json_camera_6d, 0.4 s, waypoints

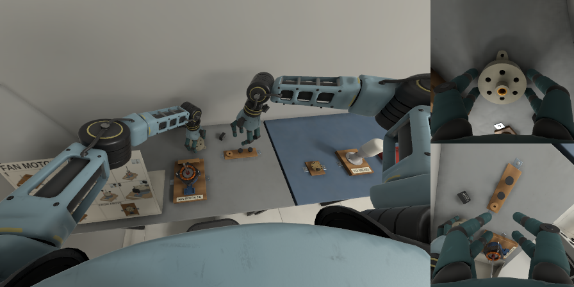R 112 -28 585, -7 58 81, 59 68 -43, 33, tips 18 -25 131, 19 25 131, -19 25 131, -19 -25 131. L -98 -4 753, 0 54 84, 41 -77 49, 78, tips 19 47 131, 19 -47 131, -19 -47 131, -19 48 131. Base. Head -8 57. Camera 1453, 0 -54 -84
{"right": {"position": [0.112, -0.028, 0.585], "rotation": [0.801, -0.451, 0.394, 0.594, 0.680, -0.430], "gripper": 0.033, "thumb": [0.018, -0.025, 0.131], "index": [0.019, 0.025, 0.131], "middle": [-0.019, 0.025, 0.131], "ring": [-0.019, -0.025, 0.131]}, "left": {"position": [-0.098, -0.004, 0.753], "rotation": [-0.912, -0.344, 0.222, 0.410, -0.768, 0.492], "gripper": 0.078, "thumb": [0.019, 0.047, 0.131], "index": [0.019, -0.047, 0.131], "middle": [-0.019, -0.047, 0.131], "ring": [-0.019, 0.048, 0.131]}, "base": [0.000, 0.000, 0.000], "head": [-0.139, 0.998]}

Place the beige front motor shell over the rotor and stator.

{"right": {"position": [0.112, -0.028, 0.585], "rotation": [0.801, -0.451, 0.395, 0.594, 0.680, -0.430], "gripper": 0.033, "thumb": [0.018, -0.025, 0.131], "index": [0.019, 0.025, 0.131], "middle": [-0.019, 0.025, 0.131], "ring": [-0.019, -0.025, 0.131]}, "left": {"position": [-0.099, -0.002, 0.754], "rotation": [-0.912, -0.345, 0.223, 0.410, -0.769, 0.490], "gripper": 0.067, "thumb": [0.019, 0.039, 0.131], "index": [0.019, -0.041, 0.131], "middle": [-0.019, -0.039, 0.131], "ring": [-0.019, 0.040, 0.131]}, "base": [0.000, 0.000, 0.000], "head": [-0.138, 0.998]}
